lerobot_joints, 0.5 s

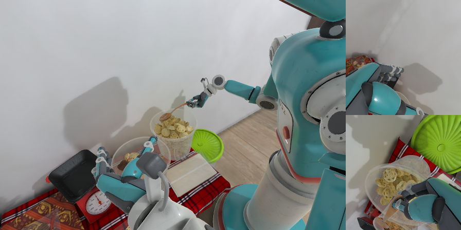R joints 0 22 30 102 64 -63 128, 364 -290 245, 92 38 -6, -6 -2 -100, 0, tips 11 30 82, 16 35 83, 4 35 82, -6 26 38, -14 25 35. L joints 27 41 27 117 90 -69 73, 392 202 499, 23 -97 -5, -94 -24 25, 63, tips 10 8 81, 14 -69 82, 3 -70 83, -8 -70 80, -19 -69 68. Torso joints 76. Camera 291 340 677, 18 -76 -62, -98 -20 -4
{"right_j1.pos": 0.3, "right_j2.pos": 22.1, "right_j3.pos": 30.2, "right_j4.pos": 101.5, "right_j5.pos": 63.7, "right_j6.pos": -63.4, "right_j7.pos": 128.4, "right_grip.pos": 0, "right_thumb_x.pos": 11.1, "right_thumb_y.pos": 29.6, "right_thumb_z.pos": 81.7, "right_index_x.pos": 15.6, "right_index_y.pos": 35.4, "right_index_z.pos": 82.9, "right_middle_x.pos": 4.1, "right_middle_y.pos": 34.9, "right_middle_z.pos": 82.0, "right_ring_x.pos": -6.2, "right_ring_y.pos": 26.3, "right_ring_z.pos": 37.9, "right_little_x.pos": -13.7, "right_little_y.pos": 25.5, "right_little_z.pos": 35.0, "left_j1.pos": 27.1, "left_j2.pos": 41.2, "left_j3.pos": 26.5, "left_j4.pos": 117.4, "left_j5.pos": 90.3, "left_j6.pos": -69.2, "left_j7.pos": 72.8, "left_grip.pos": 100, "left_thumb_x.pos": 9.9, "left_thumb_y.pos": 7.6, "left_thumb_z.pos": 81.3, "left_index_x.pos": 13.9, "left_index_y.pos": -69.4, "left_index_z.pos": 82.1, "left_middle_x.pos": 2.6, "left_middle_y.pos": -69.7, "left_middle_z.pos": 82.7, "left_ring_x.pos": -8.3, "left_ring_y.pos": -70.2, "left_ring_z.pos": 80.2, "left_little_x.pos": -18.6, "left_little_y.pos": -68.6, "left_little_z.pos": 67.6, "t1.pos": 75.6}

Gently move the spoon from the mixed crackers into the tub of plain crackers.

{"right_j1.pos": 2.0, "right_j2.pos": 21.4, "right_j3.pos": 34.2, "right_j4.pos": 83.8, "right_j5.pos": 73.6, "right_j6.pos": -58.7, "right_j7.pos": 112.1, "right_grip.pos": 0, "right_thumb_x.pos": 17.1, "right_thumb_y.pos": 66.6, "right_thumb_z.pos": 45.7, "right_index_x.pos": 9.3, "right_index_y.pos": 11.7, "right_index_z.pos": 66.0, "right_middle_x.pos": 2.1, "right_middle_y.pos": 14.9, "right_middle_z.pos": 67.0, "right_ring_x.pos": -6.3, "right_ring_y.pos": 26.4, "right_ring_z.pos": 37.6, "right_little_x.pos": -13.7, "right_little_y.pos": 26.5, "right_little_z.pos": 34.0, "left_j1.pos": 27.2, "left_j2.pos": 41.2, "left_j3.pos": 26.5, "left_j4.pos": 117.3, "left_j5.pos": 90.3, "left_j6.pos": -69.2, "left_j7.pos": 72.8, "left_grip.pos": 100, "left_thumb_x.pos": 9.9, "left_thumb_y.pos": 7.6, "left_thumb_z.pos": 81.4, "left_index_x.pos": 13.9, "left_index_y.pos": -69.4, "left_index_z.pos": 82.1, "left_middle_x.pos": 2.6, "left_middle_y.pos": -69.7, "left_middle_z.pos": 82.7, "left_ring_x.pos": -8.3, "left_ring_y.pos": -70.2, "left_ring_z.pos": 80.2, "left_little_x.pos": -18.6, "left_little_y.pos": -68.6, "left_little_z.pos": 67.6, "t1.pos": 75.6}
